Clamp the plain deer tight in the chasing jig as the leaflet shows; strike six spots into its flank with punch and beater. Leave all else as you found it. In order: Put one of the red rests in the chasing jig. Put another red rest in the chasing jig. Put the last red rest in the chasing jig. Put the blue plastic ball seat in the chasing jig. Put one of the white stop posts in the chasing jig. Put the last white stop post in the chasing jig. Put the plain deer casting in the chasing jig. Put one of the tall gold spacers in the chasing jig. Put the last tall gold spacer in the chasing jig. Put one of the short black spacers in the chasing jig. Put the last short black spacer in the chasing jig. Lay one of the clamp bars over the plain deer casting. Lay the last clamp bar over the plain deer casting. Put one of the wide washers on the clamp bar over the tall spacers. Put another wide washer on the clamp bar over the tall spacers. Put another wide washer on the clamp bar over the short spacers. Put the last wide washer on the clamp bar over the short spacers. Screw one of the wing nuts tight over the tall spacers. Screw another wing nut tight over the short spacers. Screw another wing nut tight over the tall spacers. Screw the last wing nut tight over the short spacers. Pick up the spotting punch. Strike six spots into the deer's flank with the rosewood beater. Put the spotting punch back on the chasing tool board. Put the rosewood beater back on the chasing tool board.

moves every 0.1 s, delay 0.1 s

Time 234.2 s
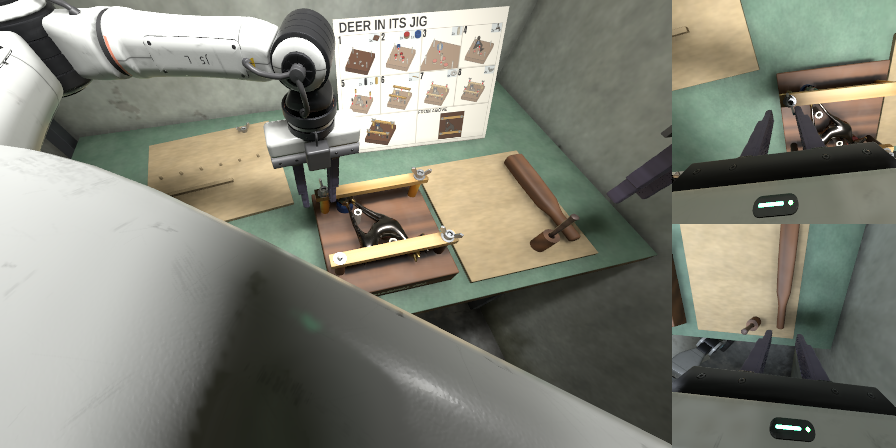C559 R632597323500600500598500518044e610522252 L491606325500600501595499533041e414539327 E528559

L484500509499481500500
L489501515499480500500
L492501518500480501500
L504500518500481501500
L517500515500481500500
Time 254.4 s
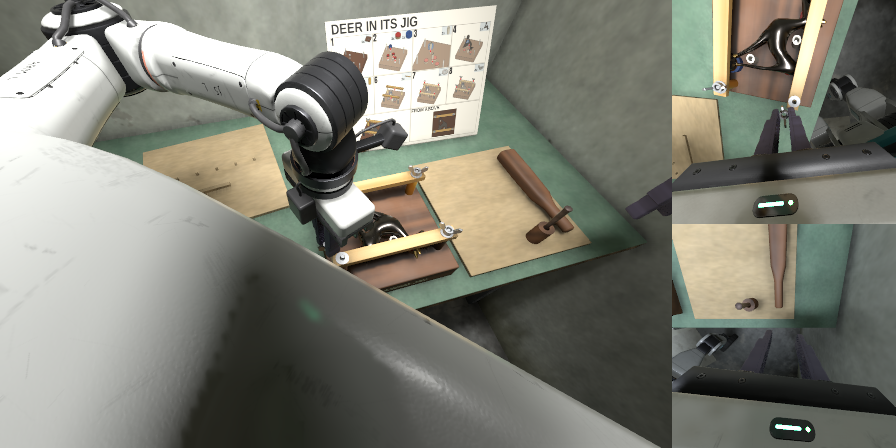C559 R637598315500600500599500512044e611523245 L499604299499600501558501419016e435543336 E531559

hold
hold
hold
L507501501
L513503502
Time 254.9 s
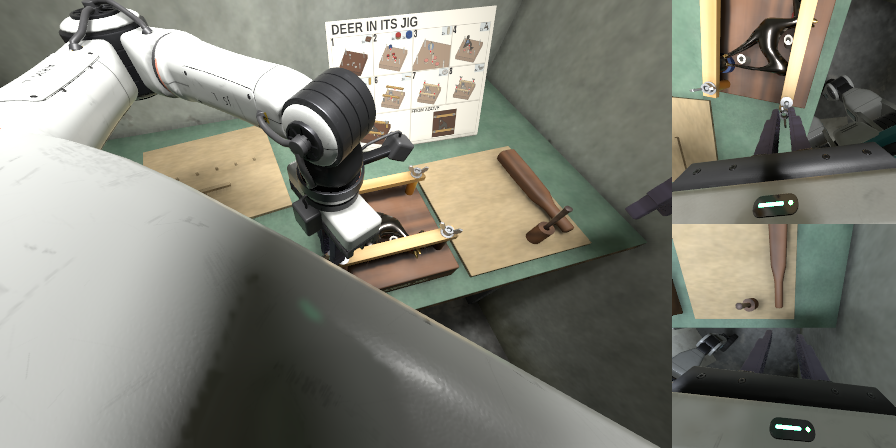C559 R637598315500600500599500512044e611523245 L500605297500600500558500419016e436544336 E531559

L511504502
L506504501
L502505501
L501505500500503500500
L500503500500520500500
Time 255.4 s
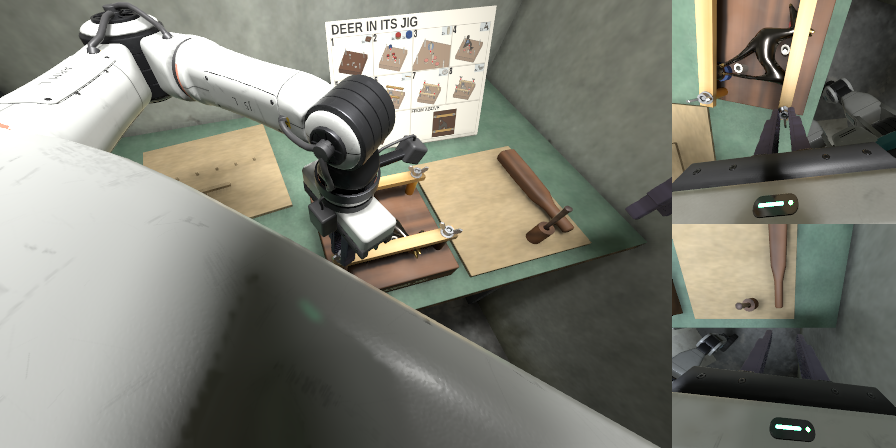C559 R637598315500600500599500512044e611523245 L504607298500600500558500418016e439546336 E531559

L500502500500539500500
L500502500500549500500
L500502500500551500500
L499502500500550500500
L499502501500550500500e500494500
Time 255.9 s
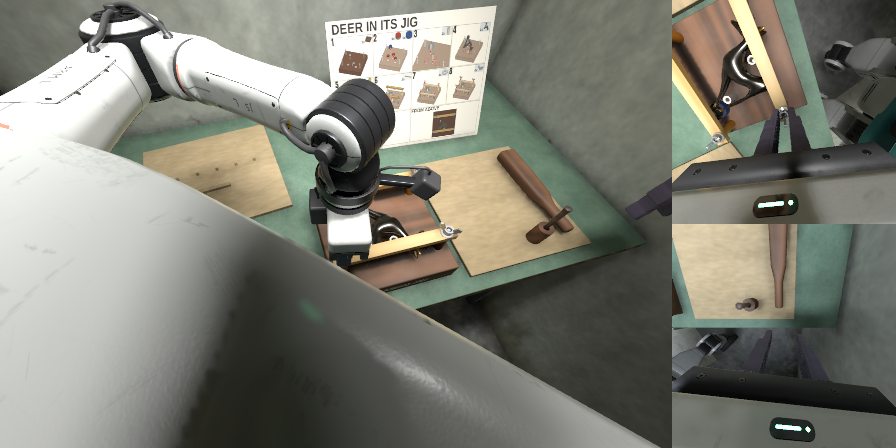C559 R637598315500600500599500512044e611523245 L504607298500600500486500401016e439544336 E531559

L499502501500550500500
L500502501500550500500
L500502501500550500500
L500502501500550500500
L500502501500551500500
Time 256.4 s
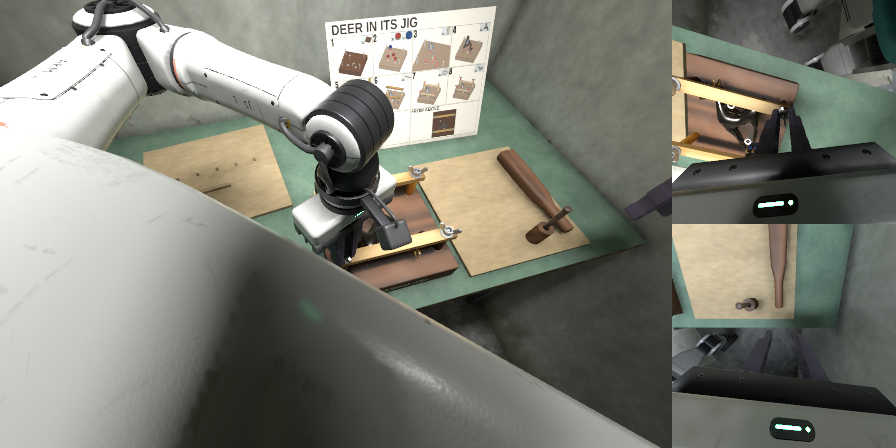C559 R637598315500600500599500512044e611523245 L504608298500600500412500452016e439542336 E531559

L500502501501551500500e500495501
L500502501501550500500
L500502501500547500500
L500502501500530500500
hold
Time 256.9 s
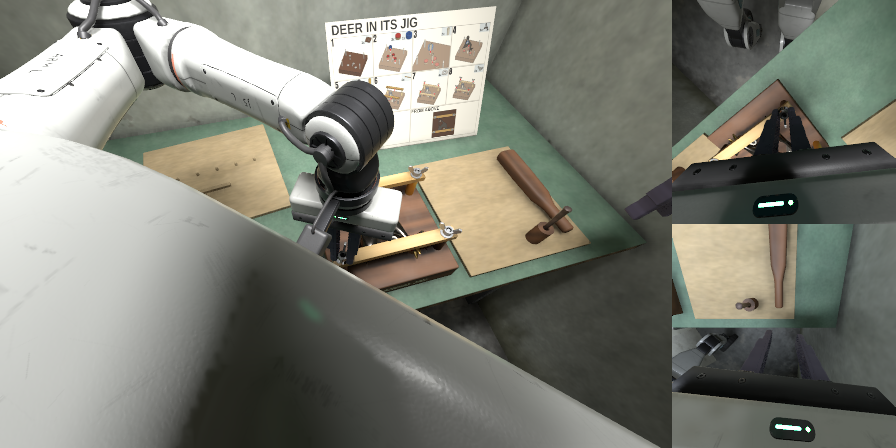C559 R637598315500600500599500512044e611523245 L504608298500600500407500537016e439541337 E531559

hold
hold
L500500500
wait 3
L500500500500500500524
hold
hold
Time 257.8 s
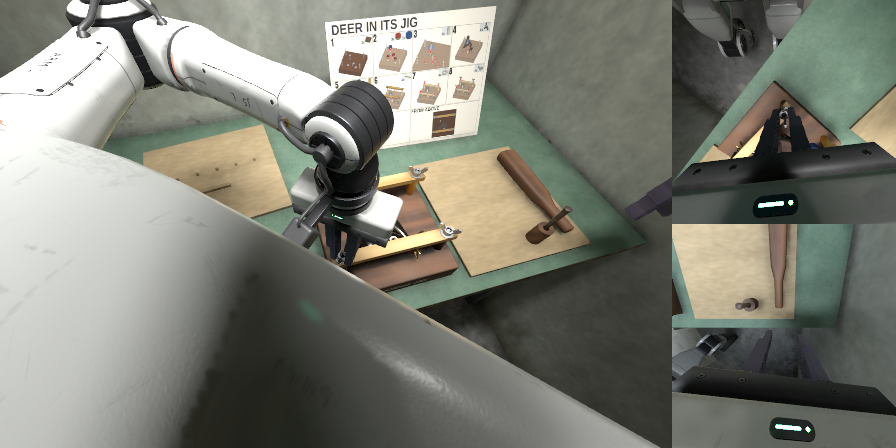C559 R637598315500600500599500512044e611523245 L504608298500600500409500541016e439541337 E531559

hold
hold
hold
L502500500
L505500499
L508499502500497500500
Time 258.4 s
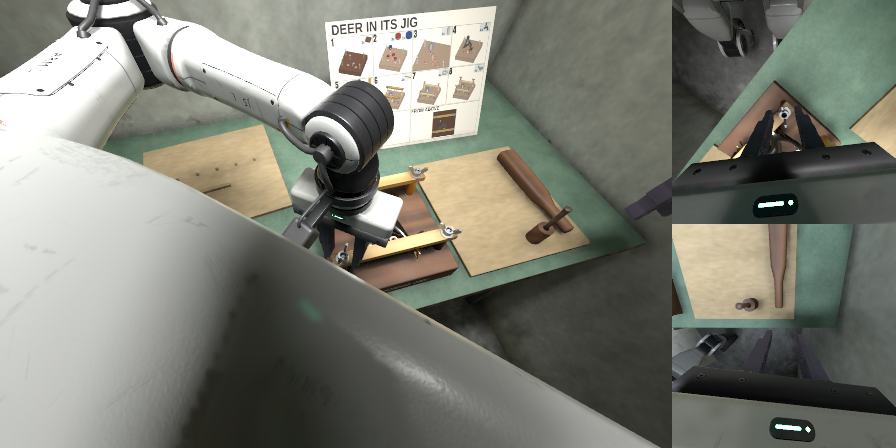C559 R637598315500600500599500512044e611523245 L504608298500600500409500541040e441541337 E531559

L510499512500489500500
L514500517500483500500
L520500510500481500500
L521500499500480500500
L515500490500480499500
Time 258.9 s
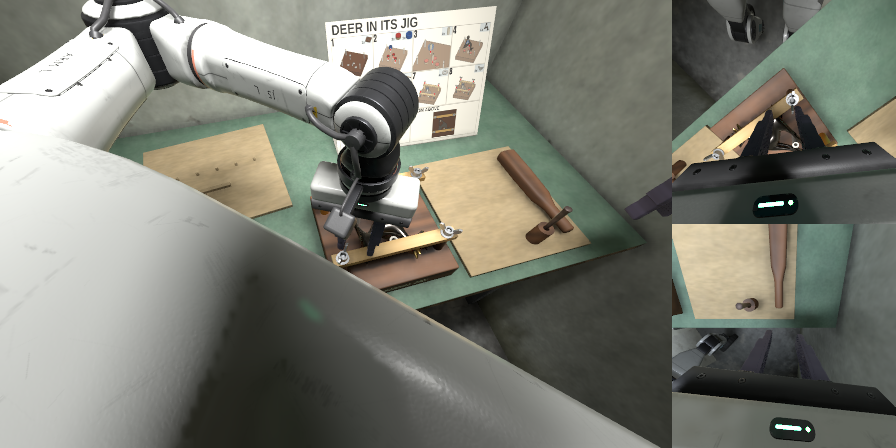C559 R637598315500600500599500512044e611523245 L512608302499600500401499517041e447541337 E531559

L506500483500481499500
L500501480500481500500
L495501482500480500500
L484500490500480500500
L478500500500481500500
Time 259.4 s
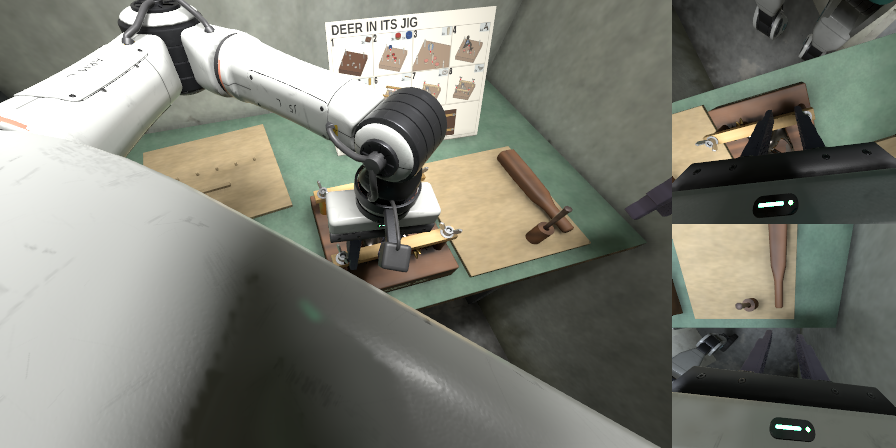C559 R637598315500600500599500512044e611523245 L513608294500600500402500479040e450543337 E531559

L479500511499481500500
L483500521500480501500
L485500526500480501500
L492501526500480501500
L504501523500481500500
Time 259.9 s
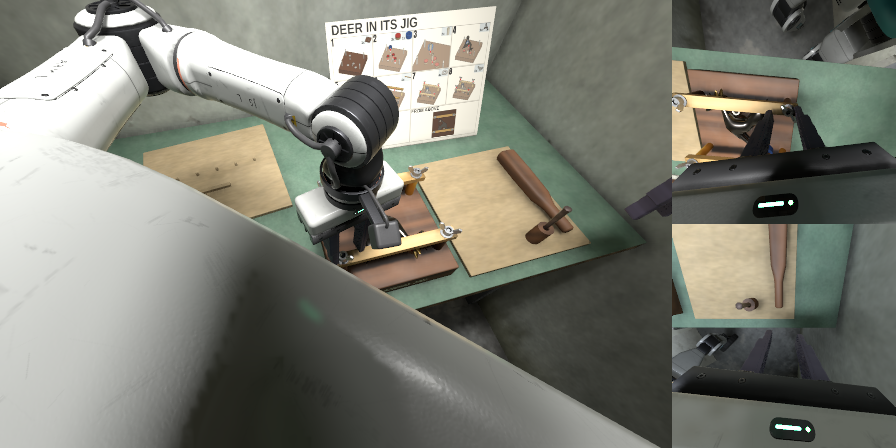C559 R637598315500600500599500512044e611523245 L504608303500600500416500445040e436543336 E531559

L514500517500481500500
L518500506501480500500
L518500494501481500500e522500502
L516500488500481500500e522500501
L511500485500480499500e517501500
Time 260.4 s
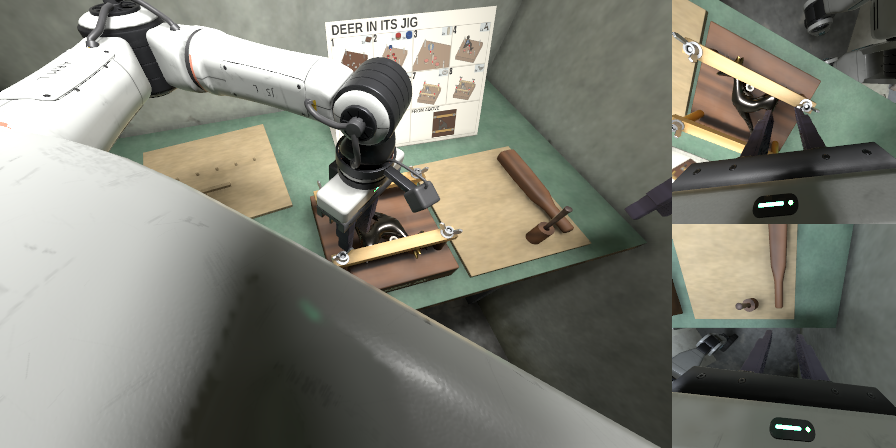C559 R637598315500600500599500512044e611523245 L511608306499600500442500419040e444543336 E531559

L498500481500480499500
L486500483500481499500
L478500491499481500500
L473500500499481501500
L471501505500480501500
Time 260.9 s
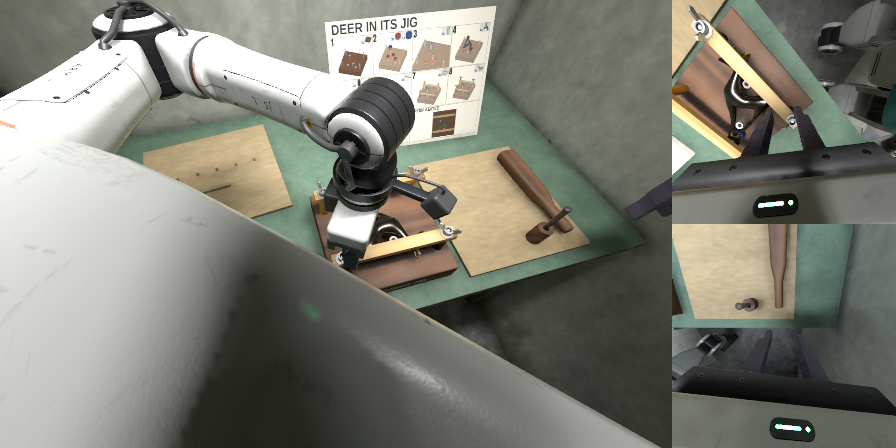C559 R637598315500600500599500512044e611523245 L506608300501600500475500403040e439544336 E531559

L475501510500480500500
L485500518500481500500
L496500522500481501500
L508500518500480501500
L516500511500480500500
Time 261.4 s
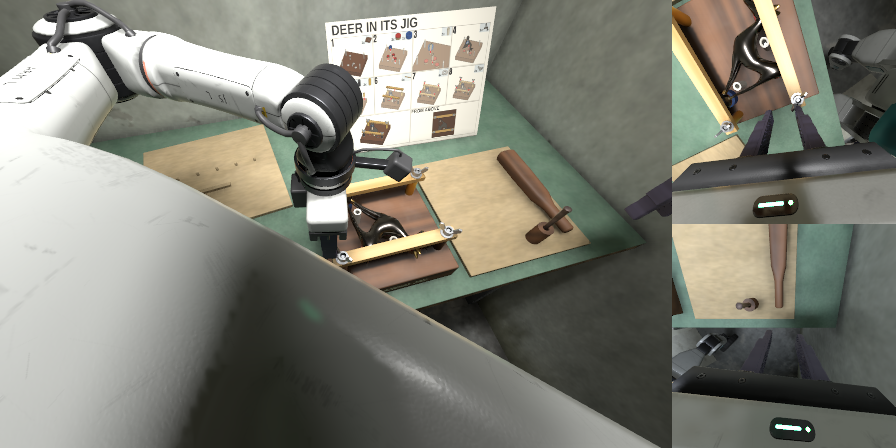C559 R637598315500600500599500512044e611523245 L498608307500600500512500401041e429544335 E531559

L519500505501481500500
L518500499501481500500
L513500487500481500500
L506500478500481499500
L494500477500481499500e503500500
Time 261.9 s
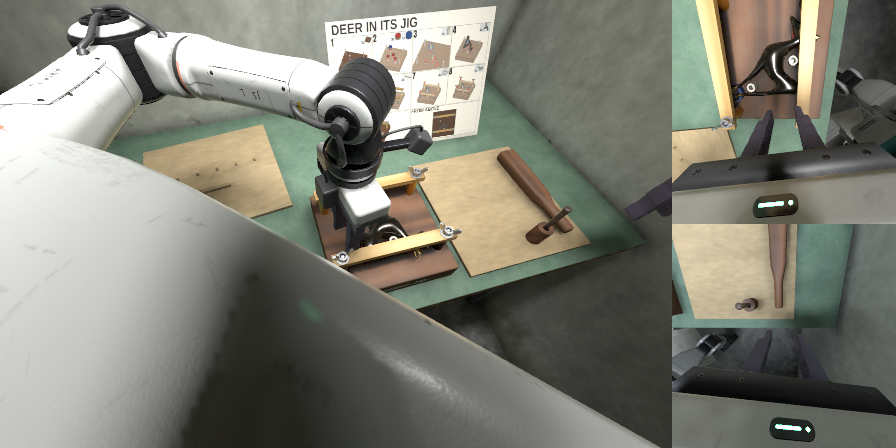C559 R637598315500600500599500512044e611523245 L506608305500600500547500412039e438546336 E531559

L483500479500480500500
L478500481500480500500
L476501486499481500500
L476501500499481500500
L481500511499481501500
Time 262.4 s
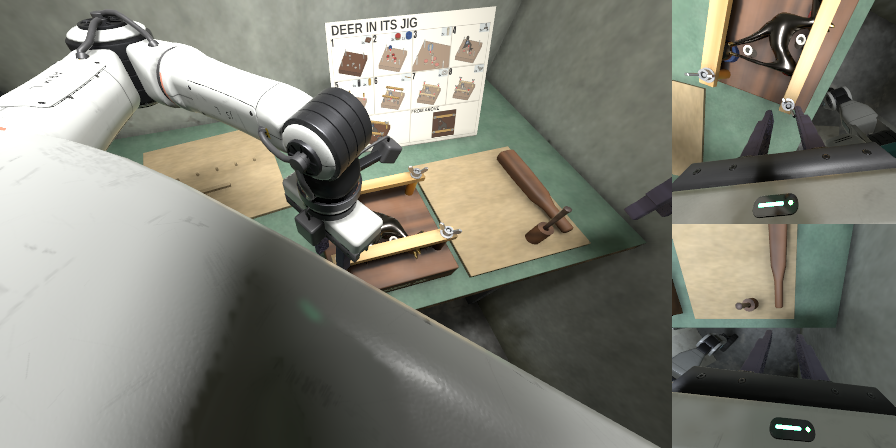C559 R637598315500600500599500512044e611523245 L497609297501600501576500435041e430547334 E531559

L491500516500481501500
L502500518500480501500
L508500518500480501500
L513500515500480500500
L519501502500481500500
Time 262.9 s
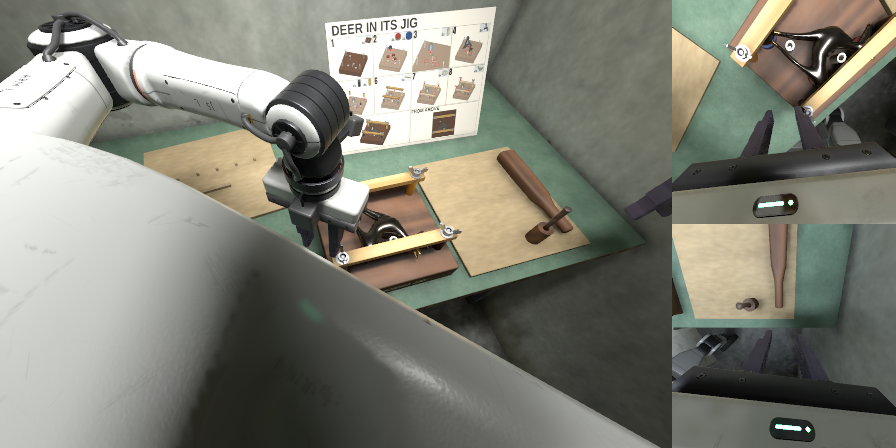C559 R637599315500600500599500512044e611523245 L496609305500600500594500467040e427546333 E531559

L520500490501481500500
L513500481501481500500
L507500479500484499500
L506501486500491499500
L507501494500498500460e510499502
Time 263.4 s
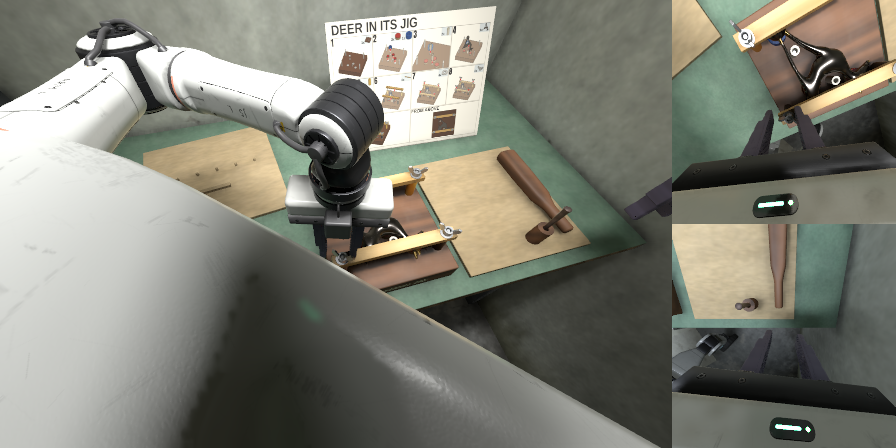C559 R637598315500600500599500512044e611523245 L502609298500600500600500499040e438549335 E531559

hold
hold
hold
L502500499499500499500
hold
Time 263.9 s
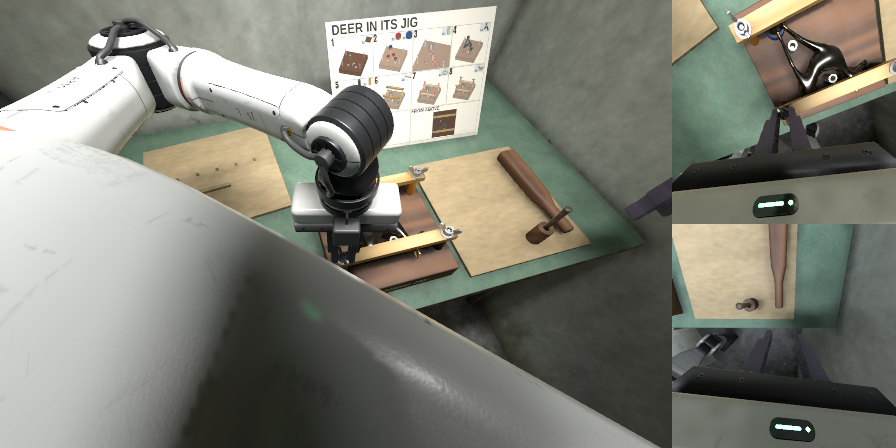C559 R637598315500600500599500512044e611523245 L504609298500600500600500500016e439548335 E531559

hold
hold
L500500500500521500500
L500500500500542500500
L500500500500549500500
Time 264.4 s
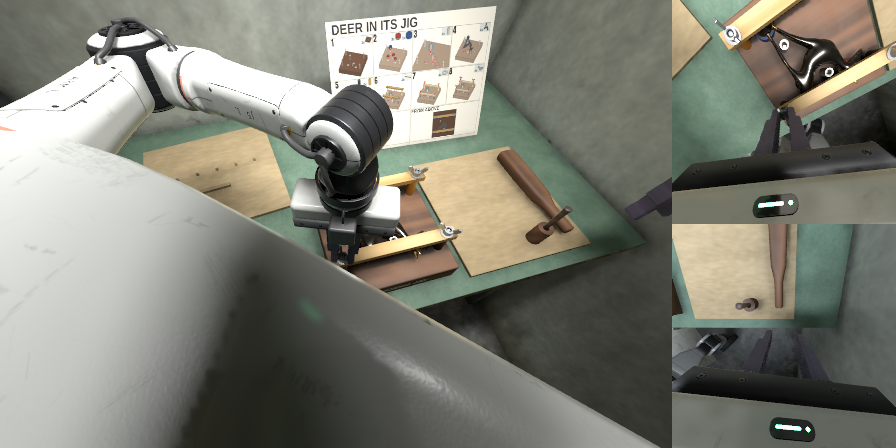C559 R637598315500600500599500512044e611523245 L504609298500600500595500470016e439548335 E531559

L500500500500550500500
L500500500500550500500
L499500500500550500500e500493501
L499500500500550500500
L499500500500550500500
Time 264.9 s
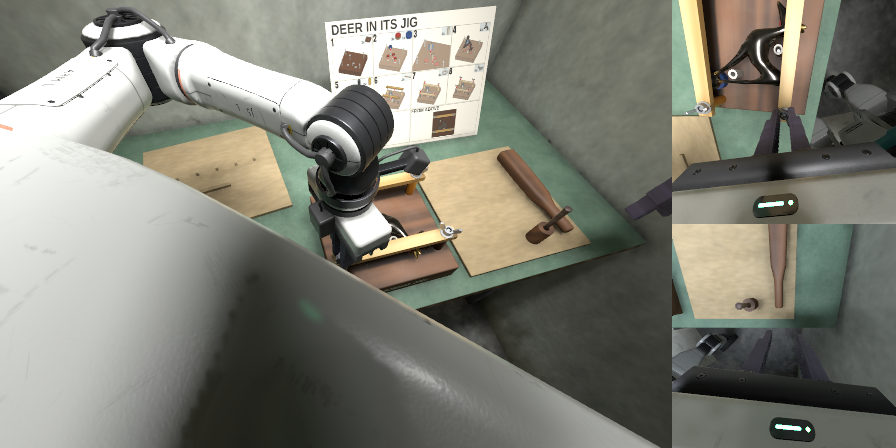C559 R637598315500600500599500512044e611523245 L504609298500600500532500405016e439545336 E531559

L499500500500551500500
L499500500500551500500
L499500500501551500500
L499500501501552500500e500493501
L500500501500553500500
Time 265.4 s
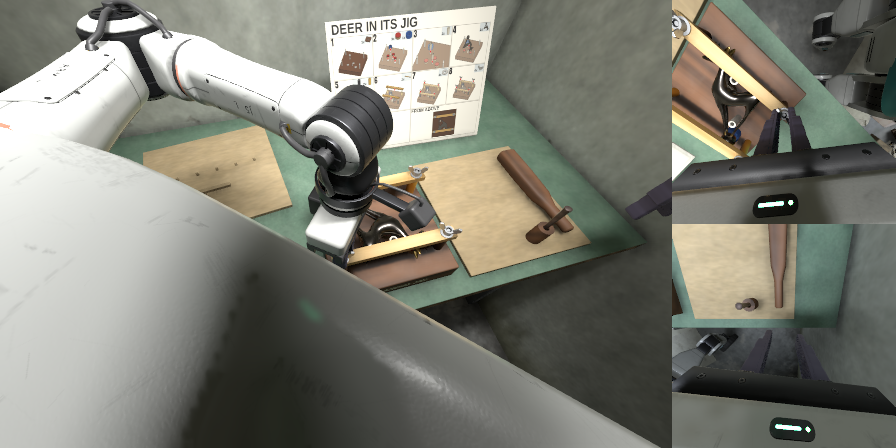C559 R637598315500600500599500512044e611523245 L504609298500600500444500417017e439543336 E531559

L499500501500551500500
L500500500500487500500
hold
hold
hold
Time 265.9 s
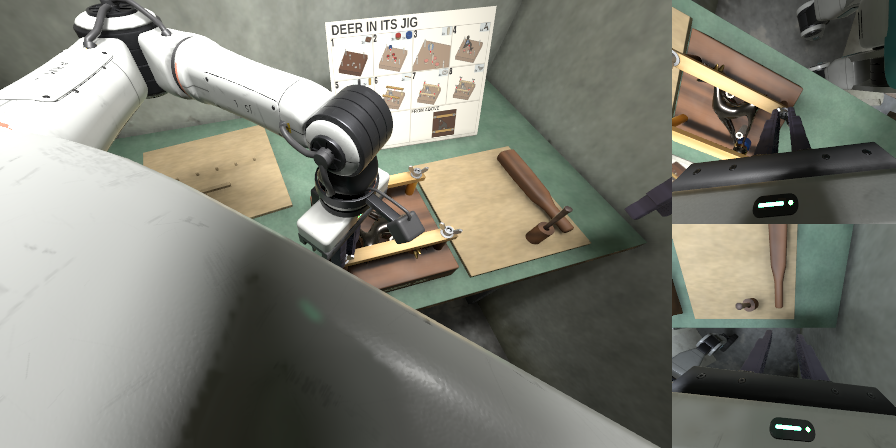C559 R637598315500600500599500512044e611523245 L504609298500600500439500421016e439544336 E531559

hold
L500500500500501500524
hold
hold
hold
hold
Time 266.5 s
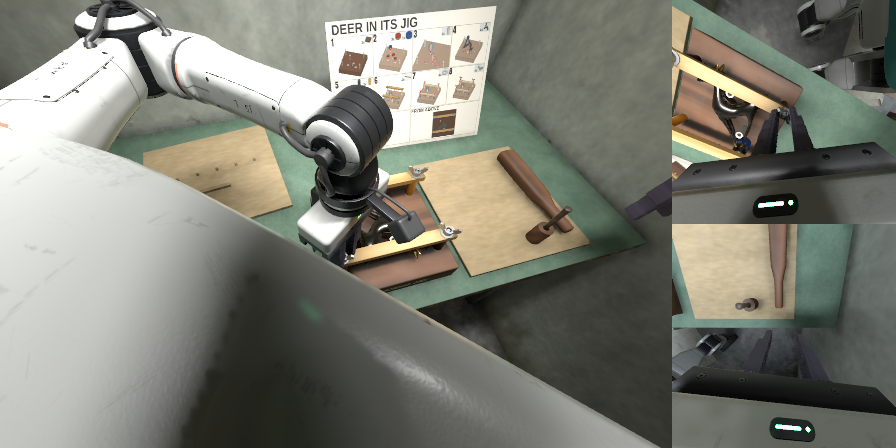C559 R637598315500600500599500512044e611523245 L504609298500600500438500421040e439544336 E531559

hold
L500496500
L500485500
L503475500500500499490
L511473501500497496500
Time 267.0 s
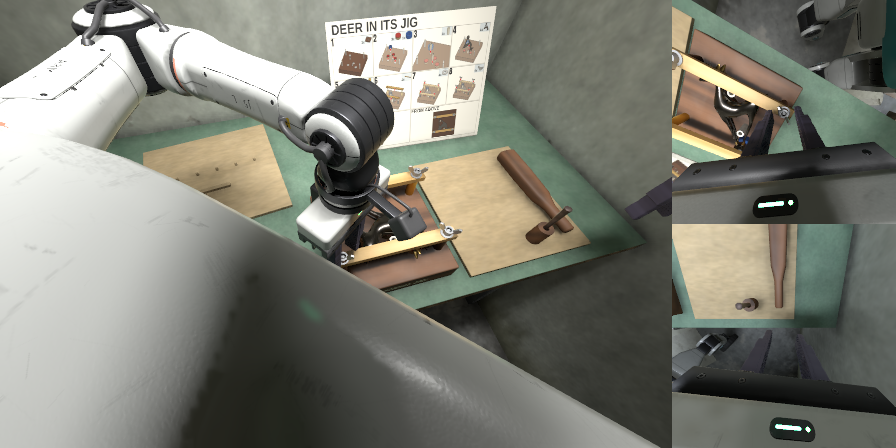C559 R637598315500600500599500512044e611523245 L504605298500600500438500422040e439541337 E531559

L523477502499493492500
L542487504497487485500
L557495507496482480500e504507500
L564498508496480477500
R500500500 L566498509496479476500
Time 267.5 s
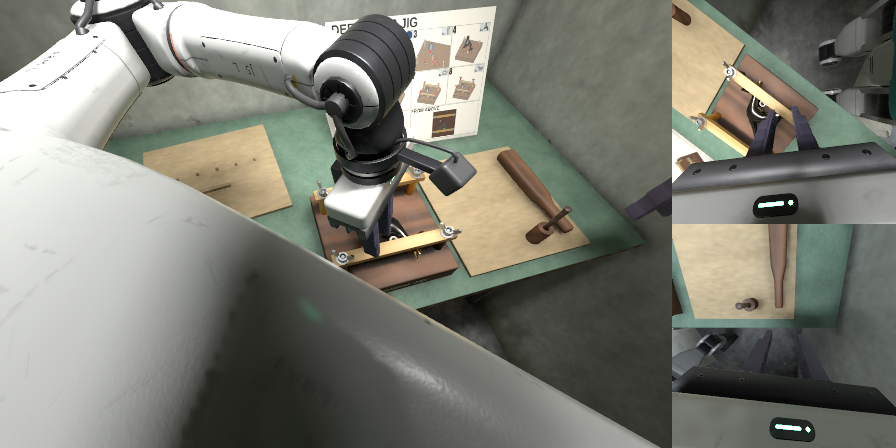C559 R637598315500600500599500512044e611523245 L525596300525597499458510410030e443542337 E531559

L566498509496479475500
L565497510496479475500
L565497510496479475500
L564497511497479475500
L563497511497479475500
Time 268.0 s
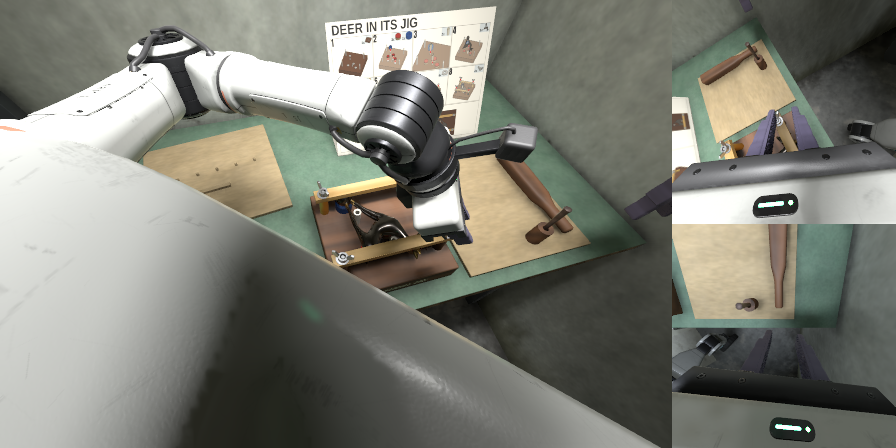C559 R637598315500600500599500512044e611523245 L560595305563577510501511401030e454556334 E531559

L561499511496480477500e531537482
L555505511497483480500e530534479
L548512512499488485500e527526480
L541519511500494492500e526506489
L537525511e528487497
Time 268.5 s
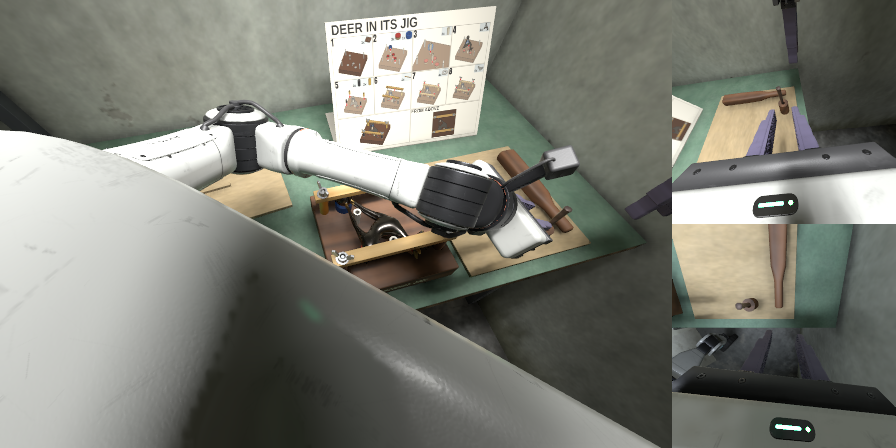C559 R637598315500600500599500512044e611523245 L590598312580554528533500406030e470569325 E531559

L535528511500500499500e530475500
L531529510e530471499
L525525510500500500500e528475496
L518518508e521482495
L508509504e511490497
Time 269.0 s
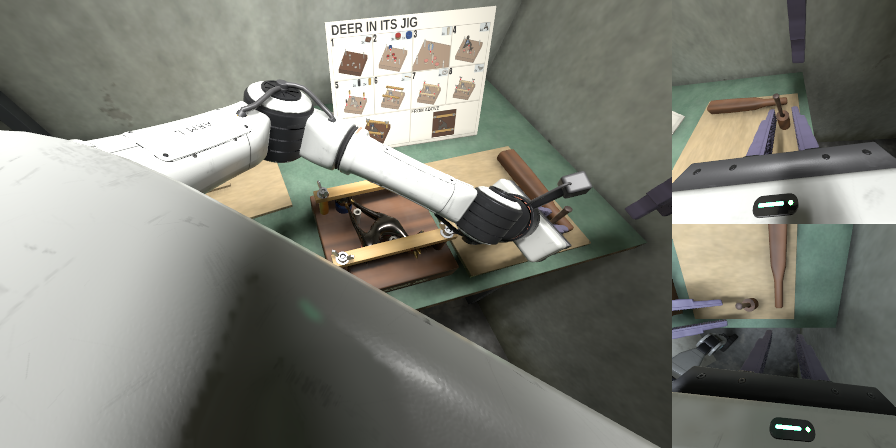C559 R637598315500600500599500512044e611523245 L606611317580552529534500406030e485557323 E531559

hold
hold
L500501500
L499500500
L494496498e498492504
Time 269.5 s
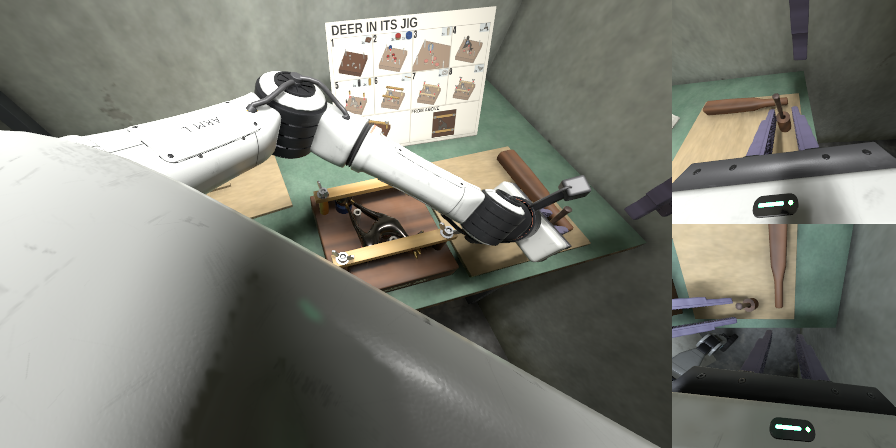C559 R637598315500600500599500512044e611523245 L607613318580553528533500406030e485556323 E531559

L490494498e496487507
L492497502e498489505
L498502505e500493502
L505505507
L508507505
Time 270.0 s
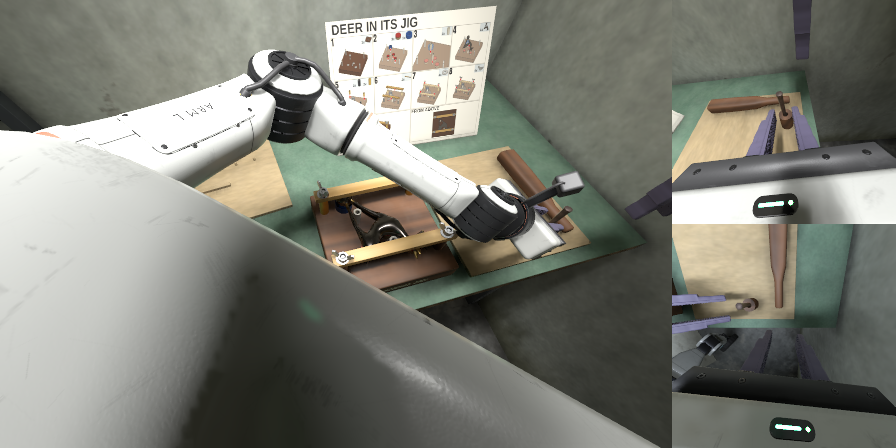C559 R637598315500600500599500512044e611523245 L605612319580553528533500406030e485551325 E531559

L505504502
L502501500
hold
hold
L505503502
L511507504
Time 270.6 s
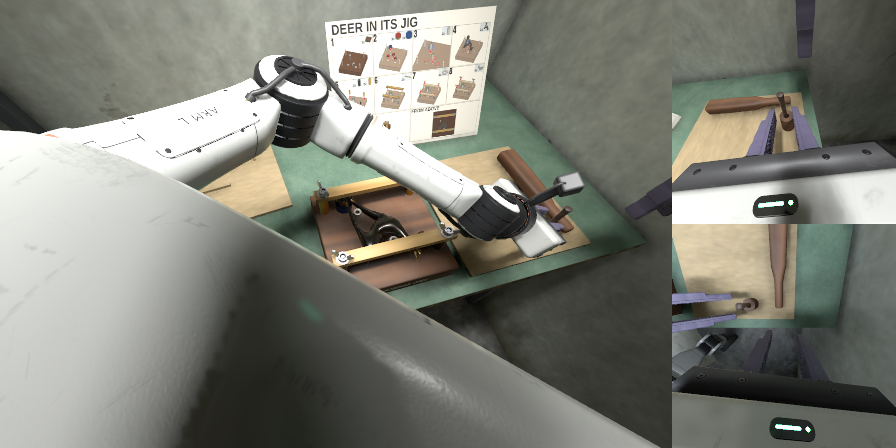C559 R637598315500600500599500512044e611523245 L607613320580553528533500406030e486553324 E531559

L514509505
L514509504
L512508505
L511507504
hold
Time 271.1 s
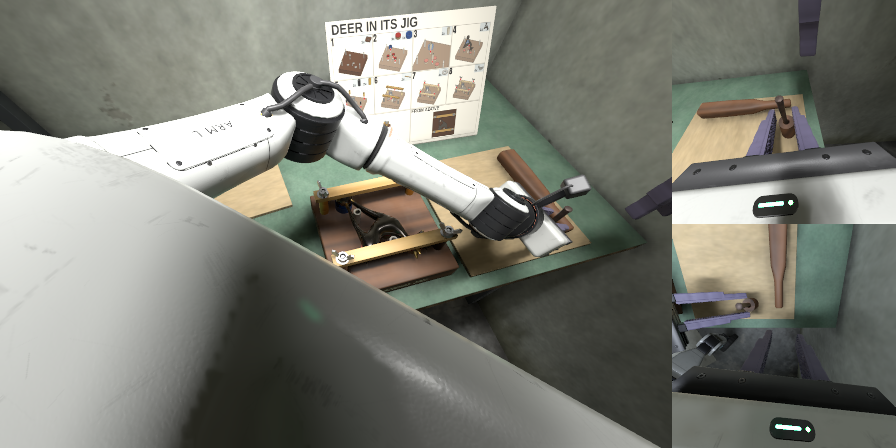C559 R637598315500600500599500512044e611523245 L614618323580553528533500406030e492555319 E531559

hold
L500500500
hold
L500500500500500500470
L500500500
hold
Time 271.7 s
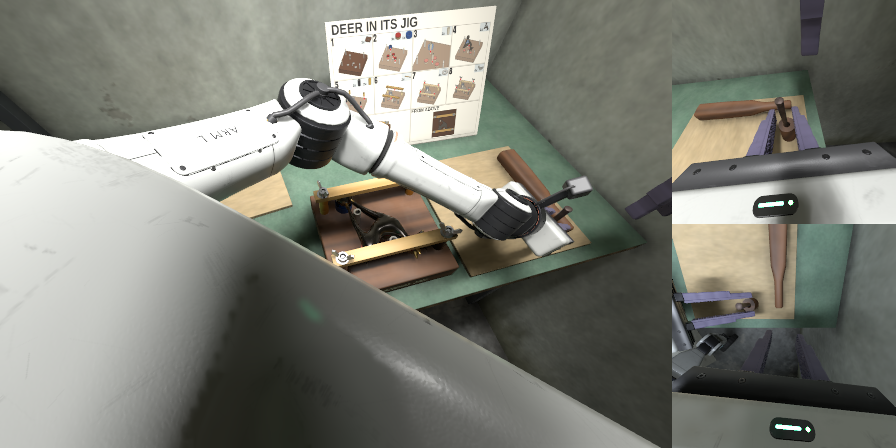C559 R637598315500600500599500512044e611523245 L615619323580553528533500406030e492556318 E531559

hold
hold
hold
hold
hold
L500488500
